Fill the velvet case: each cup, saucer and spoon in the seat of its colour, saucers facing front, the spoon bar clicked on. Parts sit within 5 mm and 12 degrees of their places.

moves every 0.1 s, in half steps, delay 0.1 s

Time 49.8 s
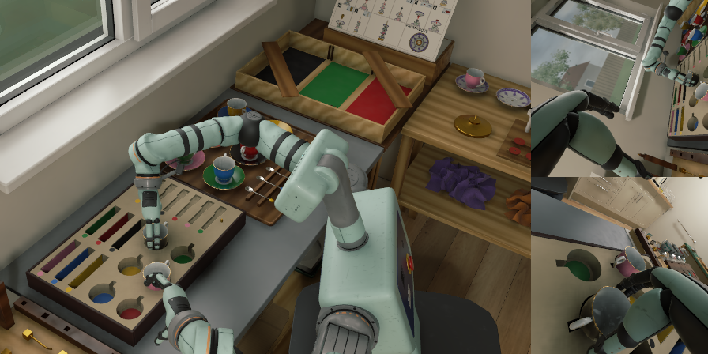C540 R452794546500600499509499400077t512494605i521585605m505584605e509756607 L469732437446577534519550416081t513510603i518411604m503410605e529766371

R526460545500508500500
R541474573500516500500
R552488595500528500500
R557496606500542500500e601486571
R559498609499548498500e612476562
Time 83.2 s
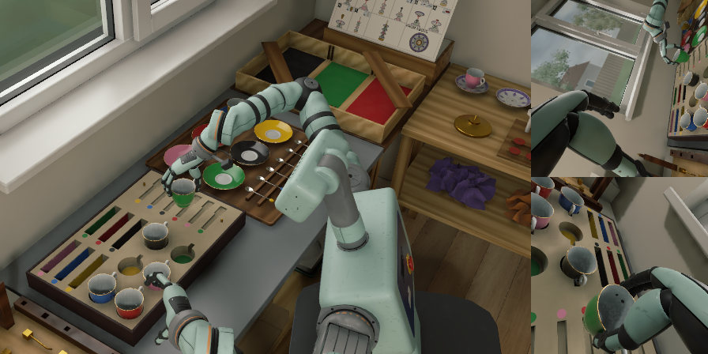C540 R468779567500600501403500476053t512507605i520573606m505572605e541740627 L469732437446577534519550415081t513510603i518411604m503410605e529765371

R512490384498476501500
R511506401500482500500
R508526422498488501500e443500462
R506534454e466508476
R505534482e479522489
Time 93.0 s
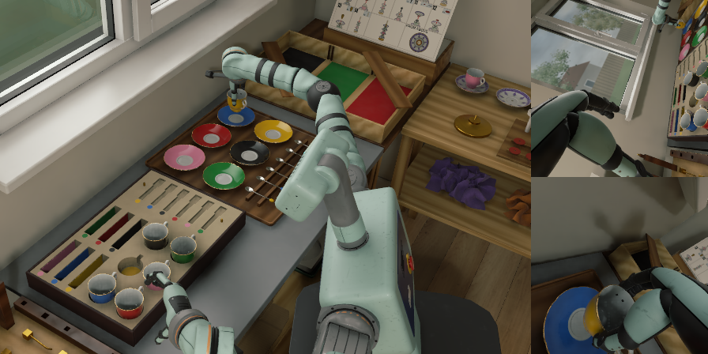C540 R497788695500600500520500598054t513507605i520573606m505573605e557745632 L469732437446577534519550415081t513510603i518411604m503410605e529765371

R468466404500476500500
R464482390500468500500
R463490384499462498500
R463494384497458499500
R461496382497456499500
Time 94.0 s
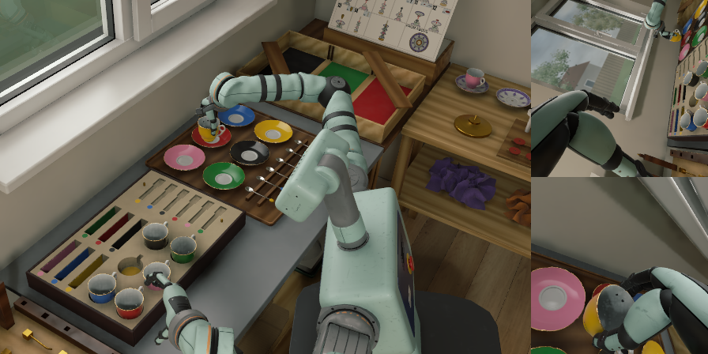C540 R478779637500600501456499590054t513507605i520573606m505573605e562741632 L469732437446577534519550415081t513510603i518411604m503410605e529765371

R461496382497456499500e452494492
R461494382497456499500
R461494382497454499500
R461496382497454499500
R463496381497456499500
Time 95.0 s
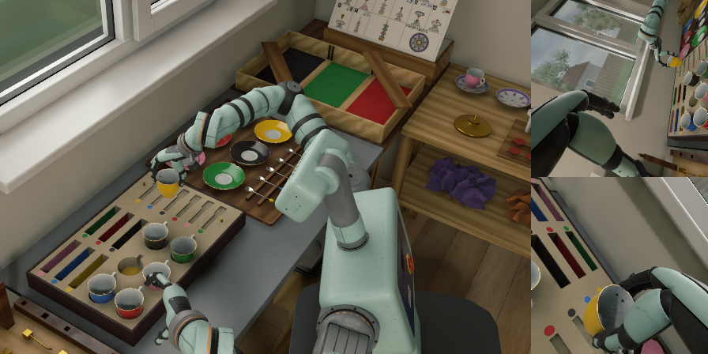C540 R457777573501600501404500528054t513507605i520573606m505573605e530741622 L469732437446577534519550415081t513510603i518411604m503410605e529765371

R464494383498458501500
R463496384498460501500
R463498384498466501500
R464504386498474501500
R470520400498482501500e446516430
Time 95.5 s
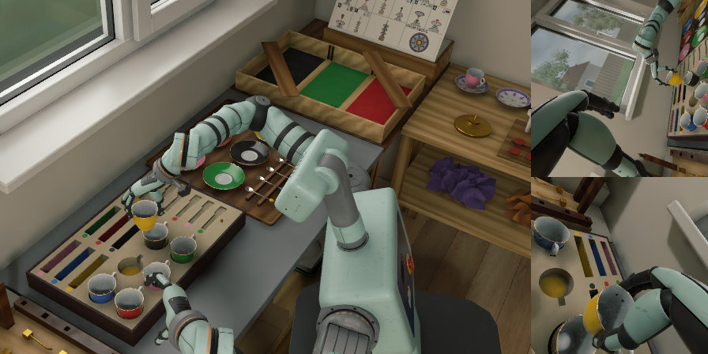C540 R446777542501600502400501491054t513507605i520573606m505573605e510744605 L469732437446577534519550415081t513510603i518411604m503410605e529765371

R478536424498490501500e460522445
R488542455e475528468
R497538483e488528489
R501522497e496518498
hold
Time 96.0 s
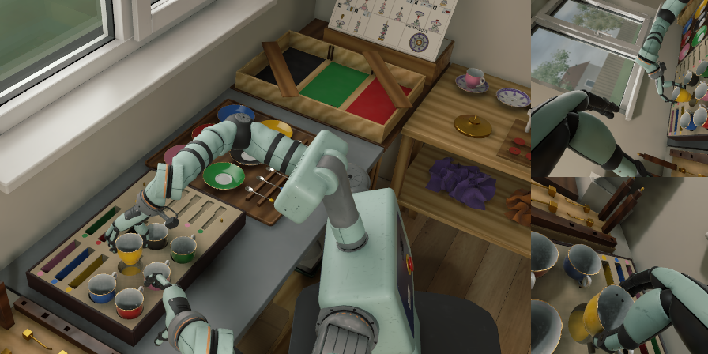C540 R441786525501600501402501482054t513507605i520573606m505573605e501749593 L469733437446577534519550416081t513510603i518411604m503410605e529765371

hold
hold
R503498501498500501500
hold
R501506502
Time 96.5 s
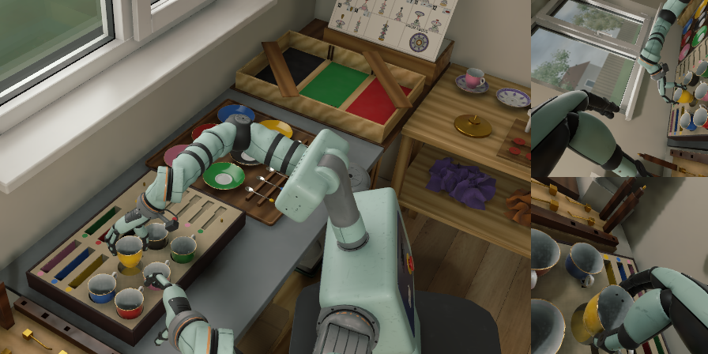C540 R441787524500600501402500482054t513507605i520573606m505573605e501749593 L469733437446577534519550416081t513510603i518411604m503410605e529765371

R501520502497500499500
R501532502
R502534503
R504532502
R503522501
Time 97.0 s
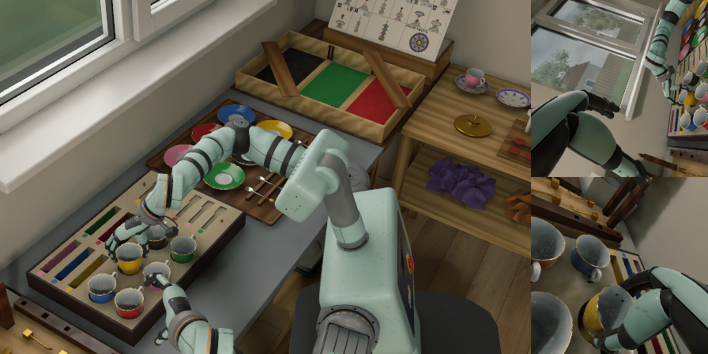C540 R441793525501600499402501482054t513507605i520573606m505573605e501754594 L469733437446577534519550416081t513510603i518411604m503410605e529765371

R503512501
hold
hold
hold
R503500501t500511500i499495500m500494500
Rt500504500i500498500m500498500
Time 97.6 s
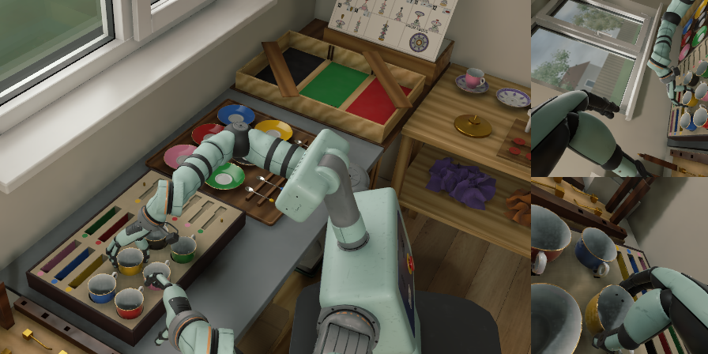C540 R441797524500600499402500482054t513507605i520573606m505573605e501756594 L469732437446577534519550416081t513510603i518411604m503410605e529765371

Rt500499500i500501500m500501500
Rt500499500i500501500m500501500
Rt500498500i500502500m500502500
Rt500498500i500503500m500502500
Rt500494500i500506500m500506500
Rt500492500i500506500m500507500
hold
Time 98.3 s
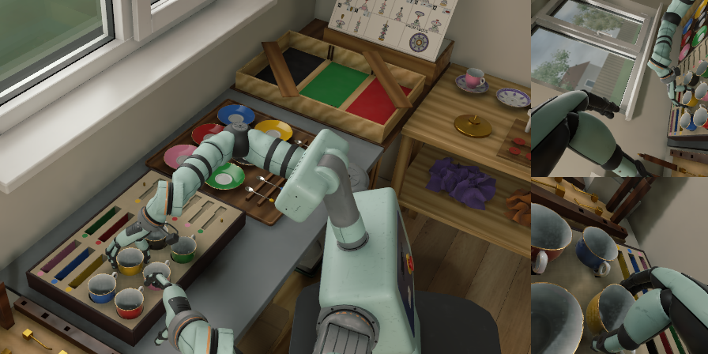C540 R441797524501600499402500482061t513503605i520577606m505576605e501756594 L469732437446577534519550416081t513510603i518411604m503410605e529765371

Ri500502500
R502494503
R502478503
R504460502t500501500i500499500m500497500
R504442507t500507500i500493500m500492500
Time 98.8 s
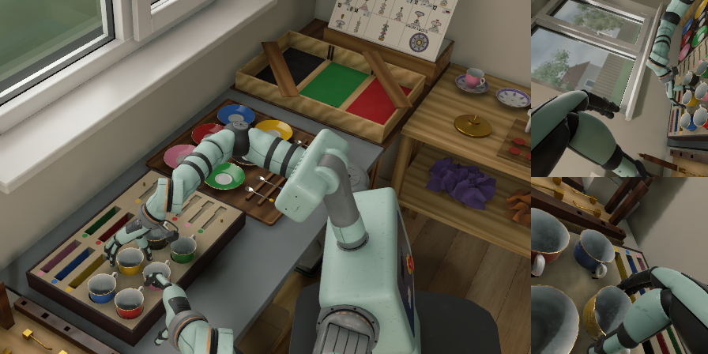C540 R441794525501600499402500482073t513497605i520582606m505582605e501755594 L469732437446577534519550416081t513510603i518411604m503410605e529765371

R506434517500496500500t500510500i500490500m500488500
R513444544501490497500t500510500i500490500m500488500
R519462568501480494500t500509500i500490500m500488500
R524482587503466489500t500509500i500490500m500488500
R525500596507454484500t500509500i500489500m500488500
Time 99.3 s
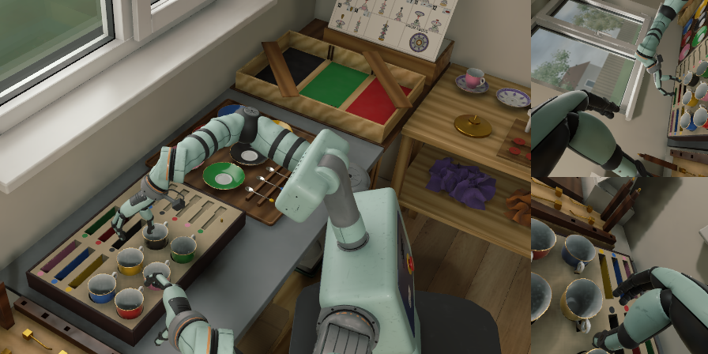C540 R444782536503600500404503471046t513509605i520568606m505566605e506749601 L469732437446577534519550416081t513510603i518411604m503410605e529765371

R525508593508450483500t500508500i500491500m500495500
R525512588509448485500t500510500i500493500m500495500
R525512588509446485500t500502499i499497499m500497499
R525512588512446485500t501507498i499494498m500494498
R527512587513446487500t500503500i500498500m500499500
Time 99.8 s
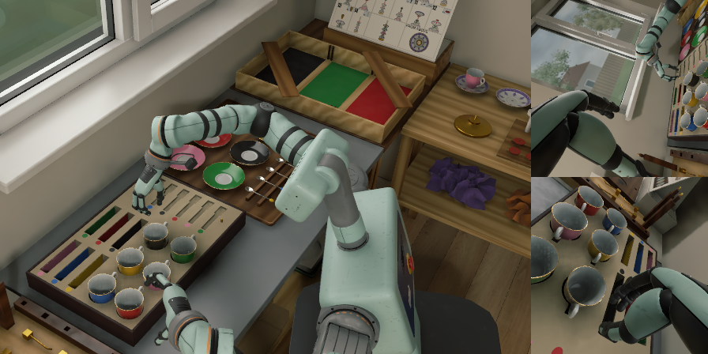C540 R450784561514598513431519431024t513519605i520557605m505556605e516753614 L469732437446577534519550416081t513510603i518411604m503410605e529766371

R527514587516448488500t500506499i500497500m500499500
R527514587517448489500t500510498i500496499m500497499
R528514589516446492500t500501500i500501500m500501500
R529512588517446494500t500498501
R529512588518446495500m500503501
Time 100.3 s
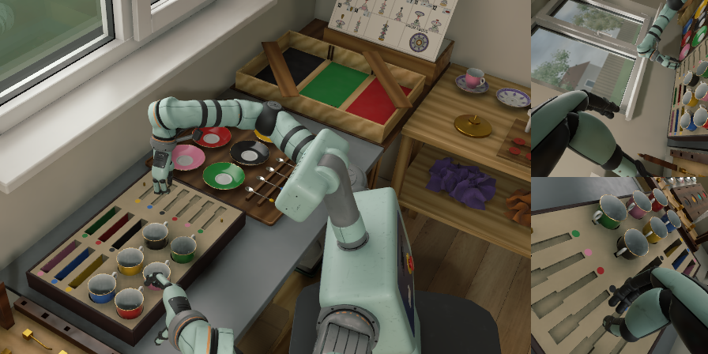C540 R456788586510594534474535410014t513527603i520553605m505553604e521755619 L469732437446577534519550416081t513510603i518411604m503410605e529766371

R528514586519446497500
R529514588521448499500
R531514591519448500500t500499500
R532518593517450501500
R530526590515460502500
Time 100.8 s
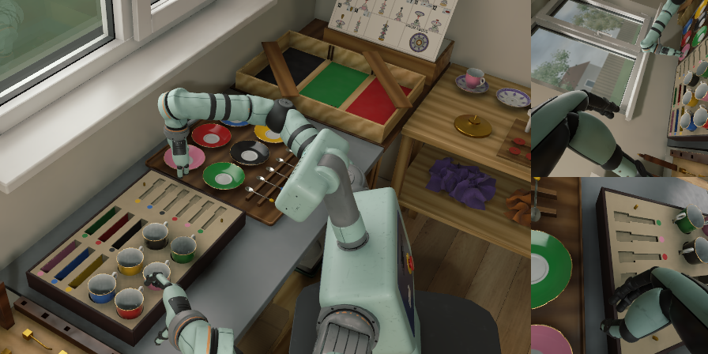C540 R463792610489587549519550415020t513523605i520555605m505555605e529756624 L469732437446577534519550416081t513510603i518411604m503410605e529766371

R527532580511472503500
R517534553506486501500
R509530525503494501500
R505518508
hold
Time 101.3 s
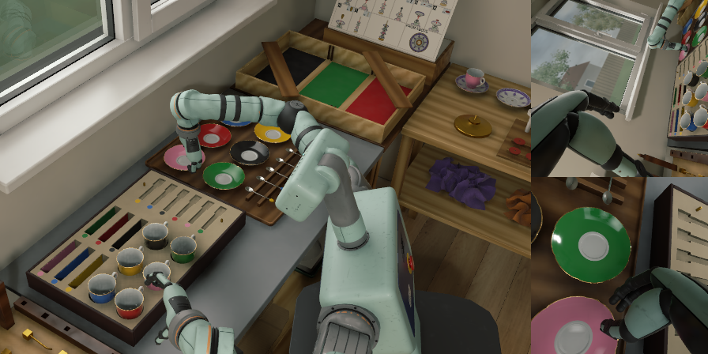C540 R467801626478583551533555424020t513523605i520555605m505555605e537760629 L469732437446577534519550416081t513510603i518411604m503410605e529766371

hold
hold
R502510499
R501524502
R500526507
R500522512
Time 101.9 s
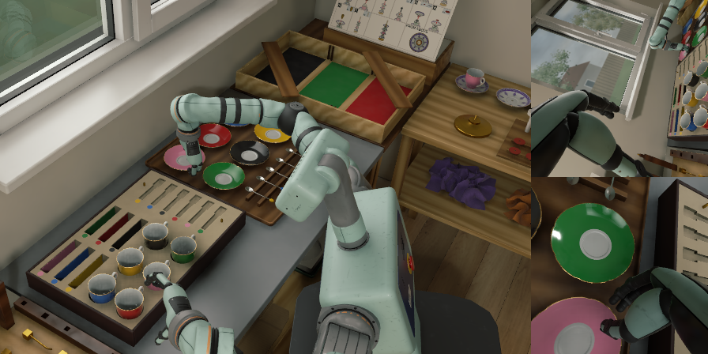C540 R467804626478583551533556424020t513523605i520555605m505555605e538762629 L469732437446577534519550416081t513510603i518411604m503410605e529765371

R499514513
R497508511t500503500i500498500m500498500
R499504506t500505500i500496500m500496500
R502502499t500505500i500495500m500496500
R504500495t500505500i500495500m500495500
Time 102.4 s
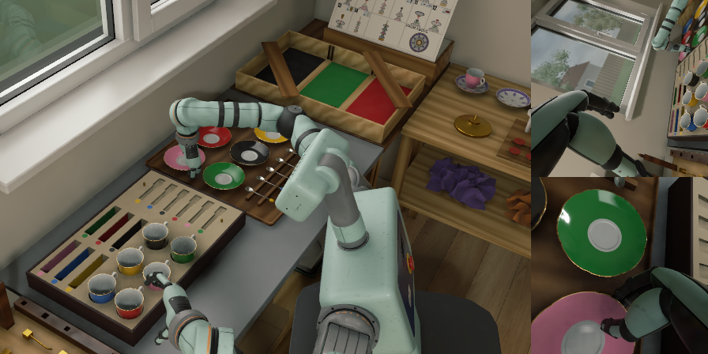C540 R466809629478583551533556424016t513525605i520554605m505554605e537765629 L469732437446577534519550416081t513510603i518411604m503410605e529765371

R504500495t500505500i500495500m500495500
R504500495t500505500i500495500m500495500
Rt500505500i500495500m500495500
R503498498t500505500i500495500m500495500
Rt500500499i500495500m500495500
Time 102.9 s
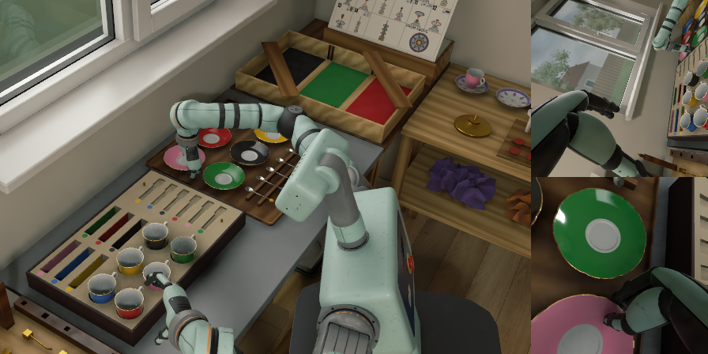C540 R466809628478583551533556424003t513532605i520547605m505547605e537765629 L469732437446577534519550416081t513510603i518411604m503410605e529765371

Rt501509496i499496498m500497498
Rt502518492i498493496m499494496
Rt503526488i497490495m499492494
Rt503524489m499491494
R503494501t503522490i497490495m499490494
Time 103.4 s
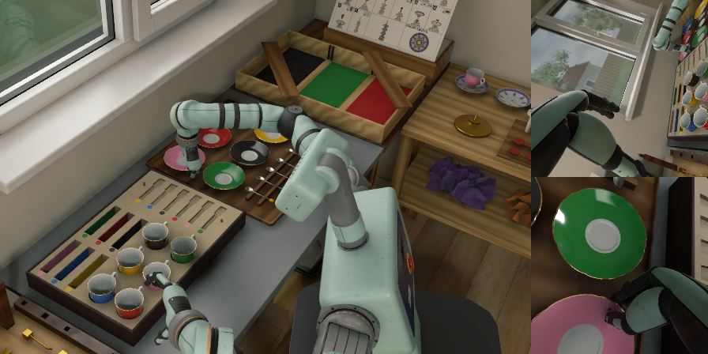C540 R466809627478583551533556424000t513534604i520544605m505545605e538765629 L469732437446577534519550416081t513510603i518411604m503410605e529765371

R503480501t503521490i497489494
R502464499t503520490
R500456496
R496452490
R487446480500502500500
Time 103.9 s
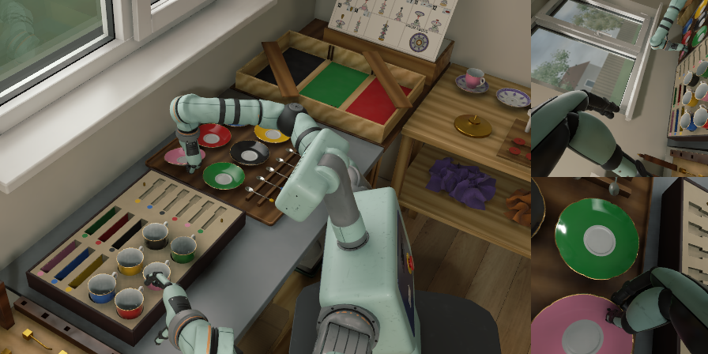C540 R466803627478583551533556424000t513535604i520544605m503545604e537762629 L469732437446577534519550415081t513510603i518411604m503410605e529765371

R476444466499506498500
R459442446493518497500
R446442430486530497500
R444452426481540496500
R450462432476548496500t503522489i497490496m501492496
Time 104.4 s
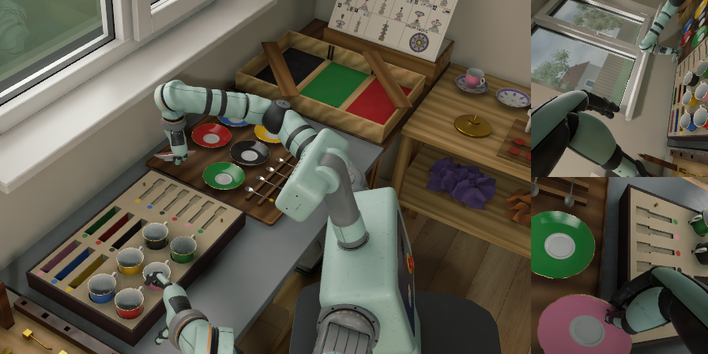C540 R457789615487586548523550417000t513534604i520544604m503543604e525756621 L469732437446577534519550415081t513510603i518411604m503410605e529765371

R454466439476550499500
R457468442475550502500
R458468444474552504500
R459470446476552508500
R459470446476552510500
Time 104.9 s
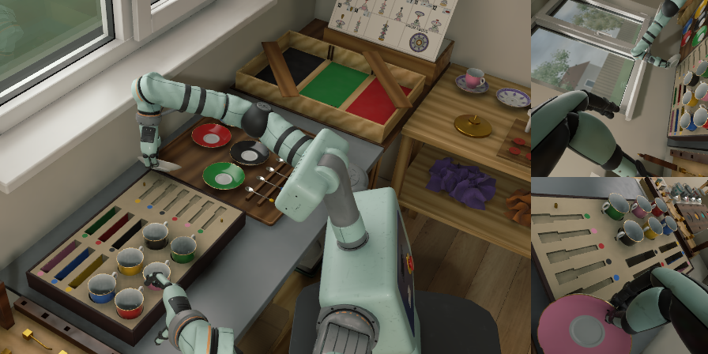C540 R445780597507596528482529406000t513534604i519544605m505544604e513751610 L469732437446577534519550415081t513510603i518411604m503410605e529765371

R459470446475552513500
R460472445476552515500
R461472446478550518500
R461470446481550519500
R462470444482552521500
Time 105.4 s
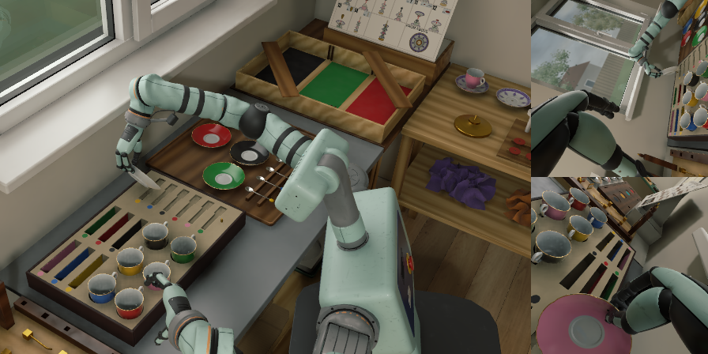C540 R433773580504600503437505423000t513534604i519544605m505544604e512751609 L469732437446577534519550416081t513510603i518411604m503410605e529765371

R462472444483552522500t502522489m499493496
R464472442484552524500
R463470441487550527500
R463470441491550527500e484482479
R463472441494552528500e477478467
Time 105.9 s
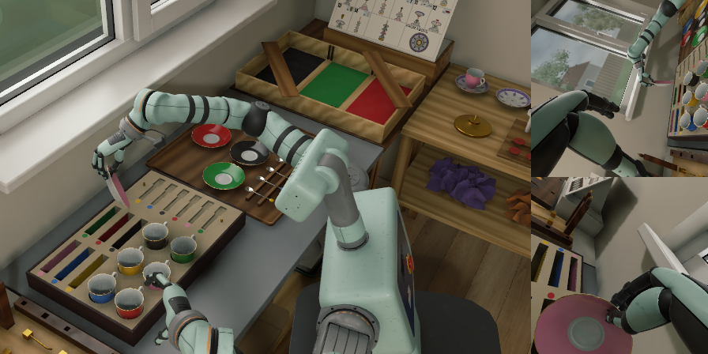C540 R421765564483598491409481462000t513535604i519544605m504544604e512749609 L469732437446577534519550416081t513510603i518411604m503410605e529765371

R463472438496552528500
R464470435499550529500
R462472436500550531500
R461474437502550529500
R460478436505550527500t502521490
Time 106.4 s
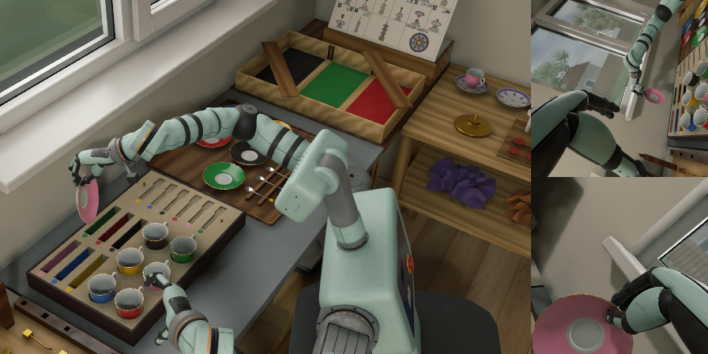C540 R409758547458591502410458509000t512535604i519544605m504544604e503743594 L469732437446577534519550416081t513510603i518411604m503410605e529765371

R462496436508544524500
R465516441508538521500
R476544458508528516500
R487566475507520512500
R494562490504512507500e493538459
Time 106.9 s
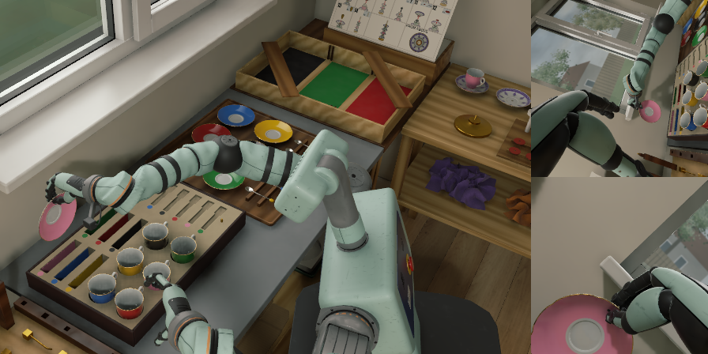C540 R399760531447581525428441537000t512535604i519544605m504544604e494747564 L469733436446577534519550416081t513510603i518411604m503410605e529765371

R502544499e495522482
R506520501
R506504501501500502500
hold
hold
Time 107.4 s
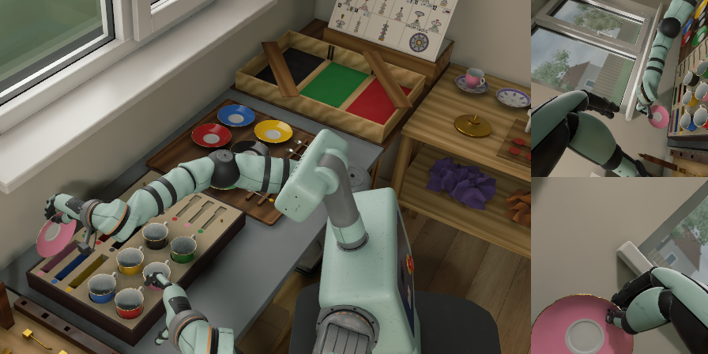C540 R398771530446578530433438540000t512535604i519544605m504544604e493752560 L469732437446577534519550416081t513510603i518411604m503410605e529765371

hold
hold
R505496504
R506496506t501521490i498489495m501493497
hold
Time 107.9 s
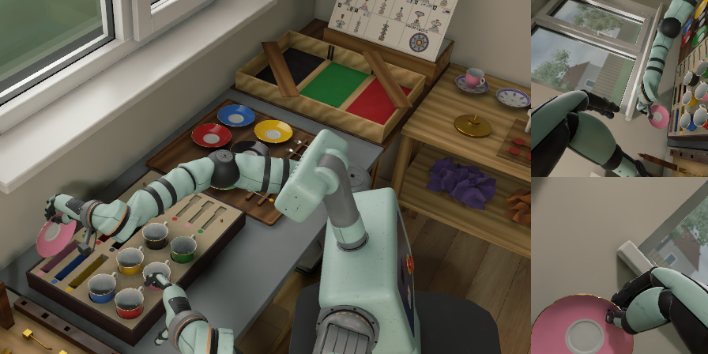C540 R398771530446578530433438540000t512535604i519544605m504544604e493752560 L469732437446577534519550416081t513510603i518411604m503410605e529765371

hold
hold
R504508502498494497500
R505520504496490493500
R505522504
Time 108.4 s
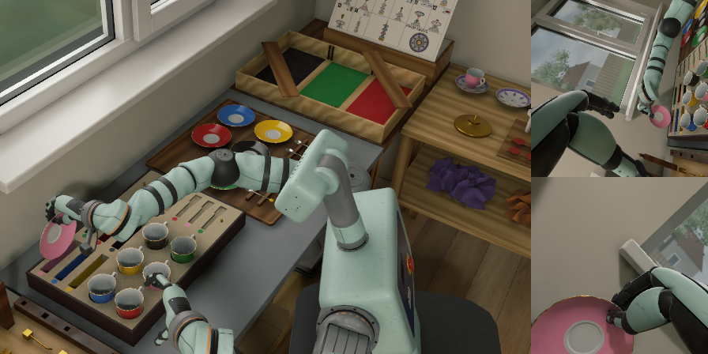C540 R398773530446580528430440538000t512535604i518544605m506545605e493752561 L469732437446577534519550416081t513510603i518411604m503410605e529765371

R509520499
R516518495
R521518492
R521516492
R517512494
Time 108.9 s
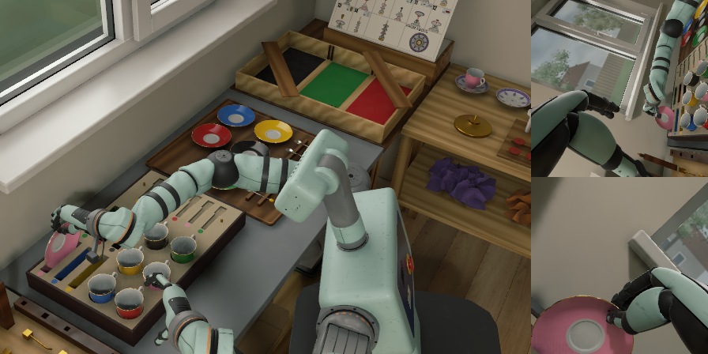C540 R401779529447580526429441538000t512535604i518544605m506545604e493756564 L469732437446577534519550416081t513510603i518411604m503410605e529765371

R512512497
R507514500
R504512502
R499508503
R496506505
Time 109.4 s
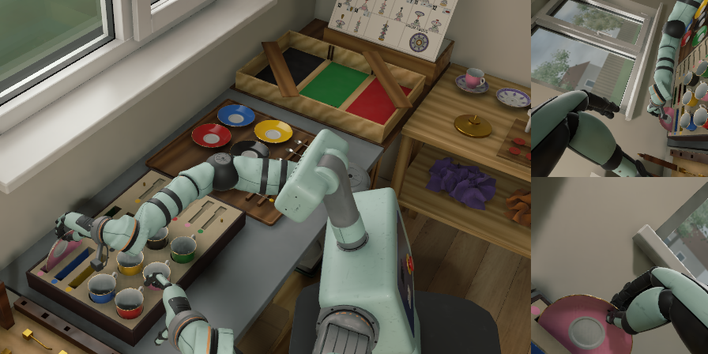C540 R402783528447580526429441538000t512535604i518544605m506544604e492758565 L469733437446577534519550416081t513510603i518411604m503410605e529765371

R494506509
R492504510500498500500
R493502507
hold
hold
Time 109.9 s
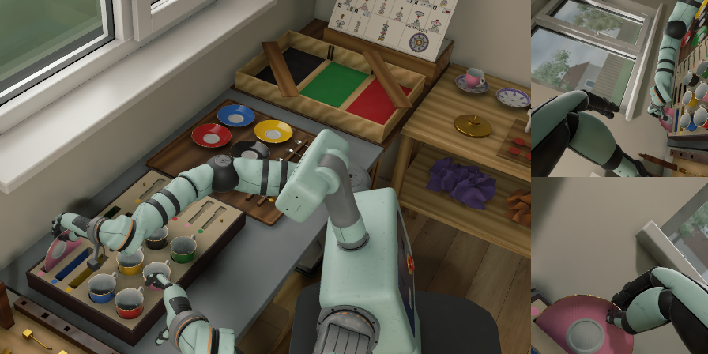C540 R400785530446580526429440537000t512535604i518544605m506544604e492759564 L469732437446577534519550416081t513510603i518411604m503410605e529765371

hold
R502498503t502521490m498492496
hold
R503498501
hold
R504496502
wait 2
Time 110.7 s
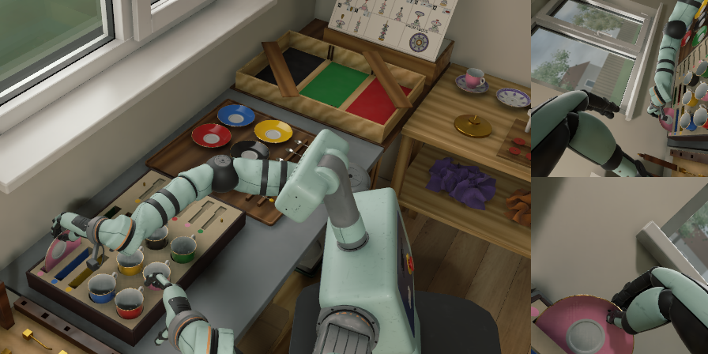C540 R399785530447580526429441537000t511535604i518544605m504544604e492759564 L469732437446577534519550416081t513510603i518411604m503410605e529765371

hold
Rt502515494i499492497m501494498
Rt500504498i500498499m500498499
Rt500499500i500501500m500501500
Rt500499500i500501500m499501500
Rt500499500i500502500m499502500
Rt500498500i500502500m499503500
Rt500493500i500507500m500507500
Rt501492500i501507500m501507500
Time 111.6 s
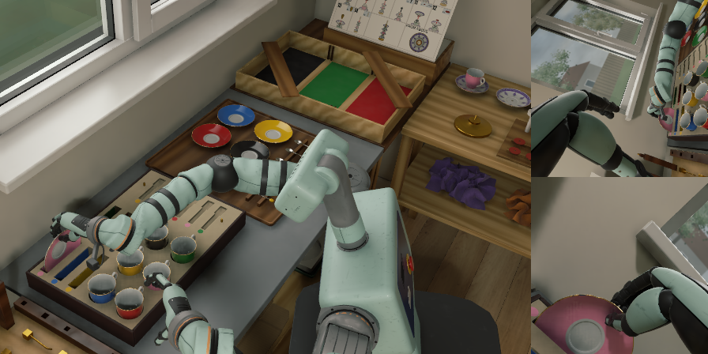C540 R399785530447581526429441537003t511532604i518547605m503548605e492759564 L469732437446577534519550416081t513510603i518411604m503410605e529765371

hold
Rm502503500
R504494502i501501500
R506482501
R509466499t500498500i501502500m500501500
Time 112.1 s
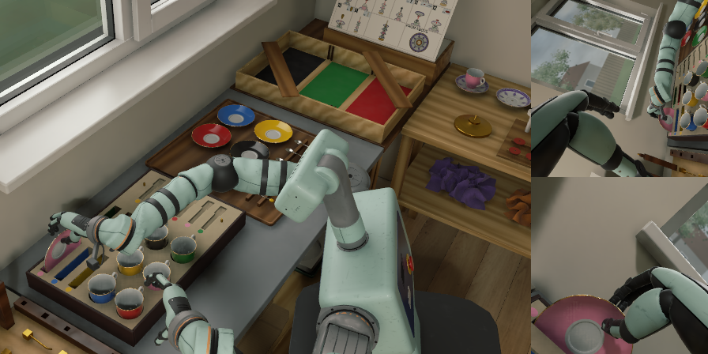C540 R399784530447581526429441537017t512524604i520554605m505554605e492759564 L469732437446577534519550416081t513510603i518411604m503410605e529765371

R513448501
R520436509499498498500
R533438526498494497500
R544448548497490495500e517470576
R555472572495482492500e533474609
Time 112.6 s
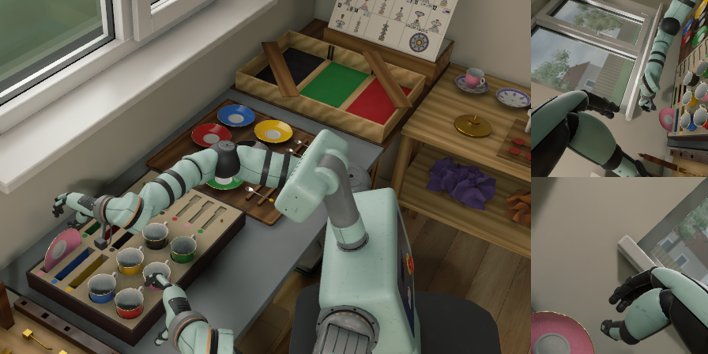C540 R405770533447582523426442535020t512523604i520556605m505555605e494753571 L469733436446577534519550416081t513510603i518411604m503410605e529765371

R562494591494472487500
R566510601494462480500
R564518602496454474500
R563518600496450472500
R563518600497450473500
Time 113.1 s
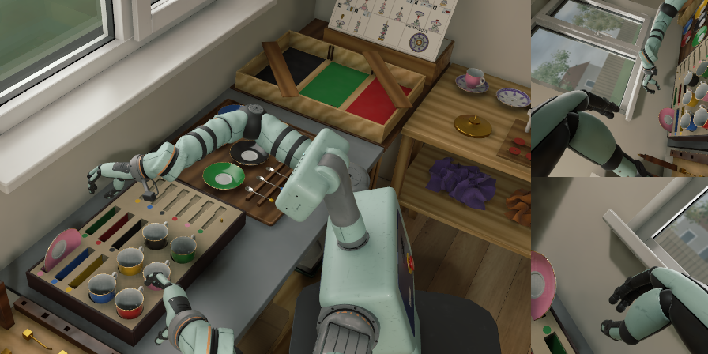C540 R421772557457590504410457510020t512523604i520556605m505555605e509750606 L469732437446577534519550416081t513510603i518411604m503410605e530765371

R562516598500448474500
R562516598502448473500
R562516598505450473500
R561516596506448475500
R560518595508448476500
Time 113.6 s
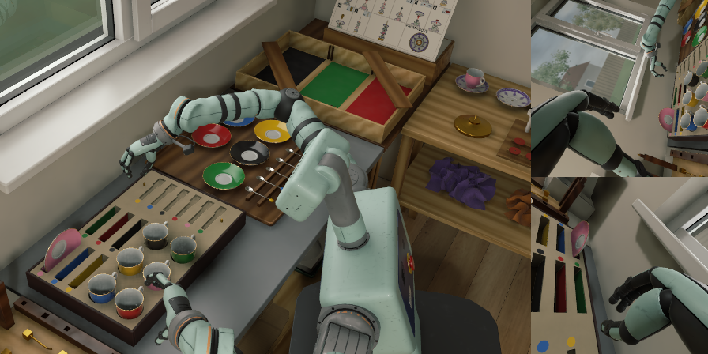C540 R438777584481598493409480464020t512523604i520556605m505555605e533749625 L469732437446577534519550416081t513510603i518411604m503410605e530766371

R560518595511448476500
R561518594514448477500
R563518593518448479500
R563520593519448481500
R562518591520448483500
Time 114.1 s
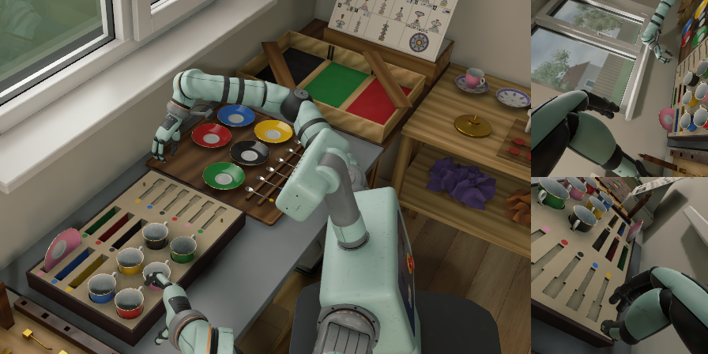C540 R455783610502600503435503424020t512523604i520556605m505555605e539751629 L469732437446577534519550416081t513510603i518411604m503410605e530765371

R565520592524448485500
R565520592525450487500e494498499
R565520592526450488500e500498500
R566520591527448490500e507500503
R569520591527448495500
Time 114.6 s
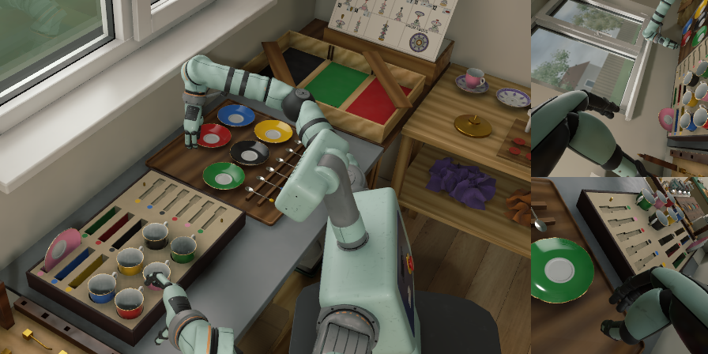C540 R471789636506596526479527406020t512523604i520556605m505555605e540751629 L469732437446577534519550415081t513510603i518411604m503410605e529766371

R569520591527450497500
R570522593528450499500
R569522594526452500500
R570520596521460503500
R570520596517468504500
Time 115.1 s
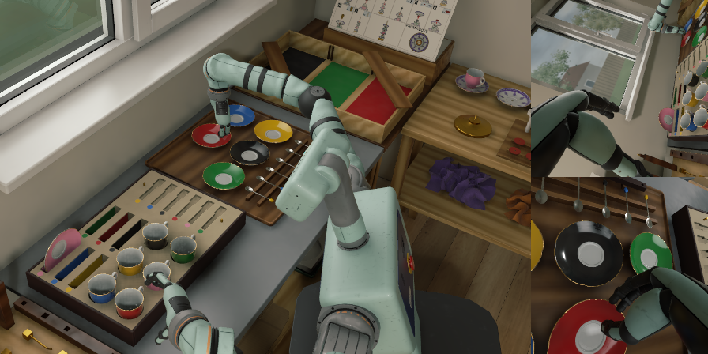C540 R489795662488587547522549415020t512523604i520556605m505555605e551750632 L469732437446577534519550416081t513510603i518411604m503410605e529766371

R564520587513478501500
R556518574508486502500
R541516554
R526512533503498501500
R512506516
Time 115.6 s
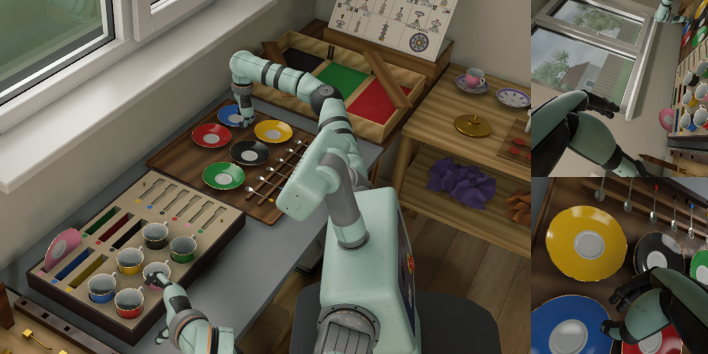C540 R502800682478583551533555423020t512523604i520556605m505555605e559750634 L469732437446577534519550415081t513510603i518411604m503410605e529765371

hold
hold
hold
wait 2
R501498494
hold
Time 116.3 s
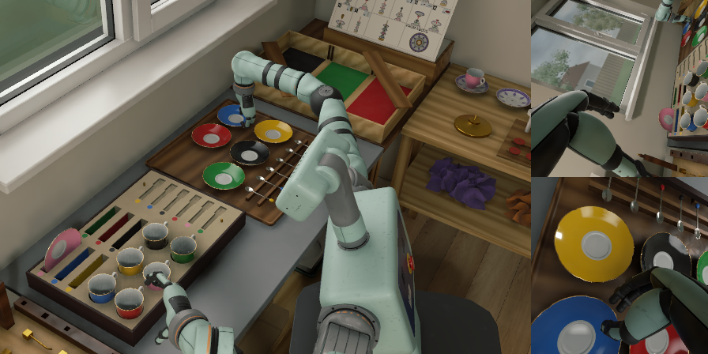C540 R503801683478583551533556424020t512523604i520556605m505555605e559750634 L469732437446577534519550415081t513510603i518411604m503410605e529765371

hold
R501496497
hold
R502498499
R502510499
R502522499
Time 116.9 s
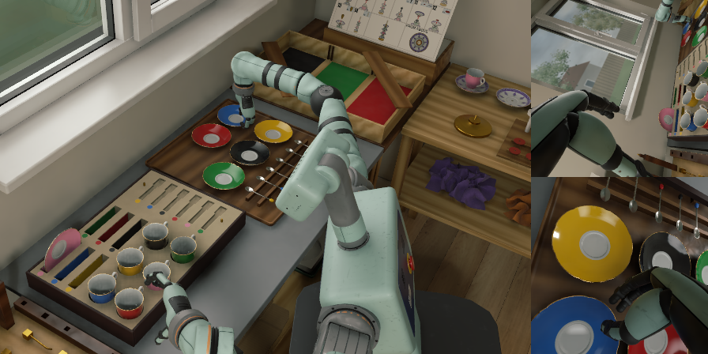C540 R502801683478583551533556424020t512523604i520556605m505555605e559750634 L469732437446577534519550415081t513510603i518411604m503410605e529765371

R500524504
R499522510
R497516511
R496510509t501501500i500499500m500499500
R499504506t501504500i500496500m500496500
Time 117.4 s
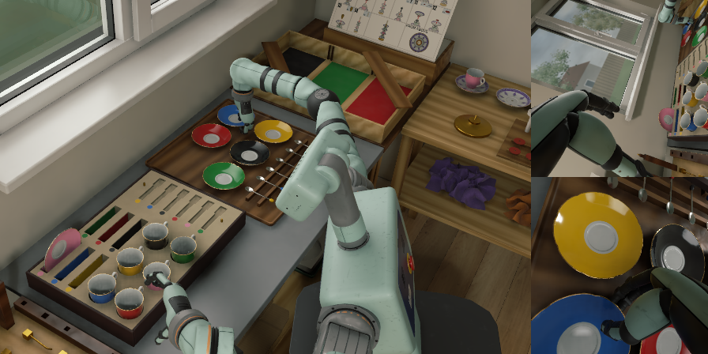C540 R502808685478583551533556424020t512523604i520556605m505555605e557753634 L469732437446577534519550415081t513510603i518411604m503410605e529765371

R502500499
R504500495i500496500m500496500
R504500495t500503500i500496500m500496500
R504500495t500502501i500496501m500496501
R504500495t500503501i500496501m500496501
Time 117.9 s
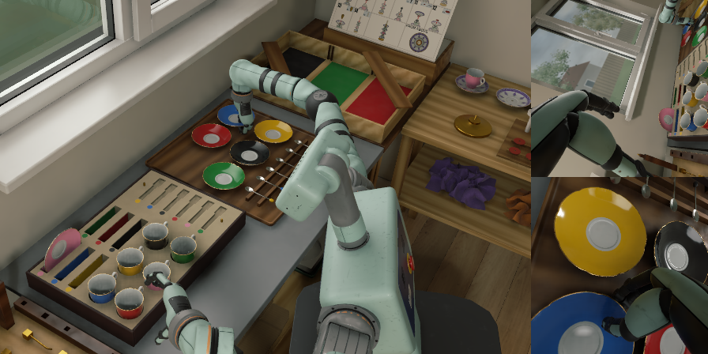C540 R501809685478583551533556424011t513527604i520551605m505550605e557754634 L469732437446577534519550415081t513510603i518411604m503410605e529765371

Rt500503500i500495500m500496500
Rt500505500i500494500m500495500
Rt499506500m500495500
Rm500498500
Rt501508497i498495498m500497498
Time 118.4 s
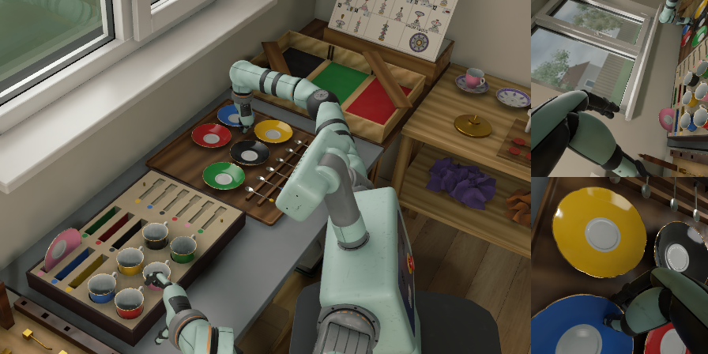C540 R502810685478583551533556424001t513530605i521544606m505544606e557754634 L469732437446577534519550415081t513510603i518411604m503410605e529765371

Rt502517492i497490495m500493495
R502496499t503525488i496487494m499489493
R503482498t503524489i497489495
R502464496i496488495
R500454493m498489494
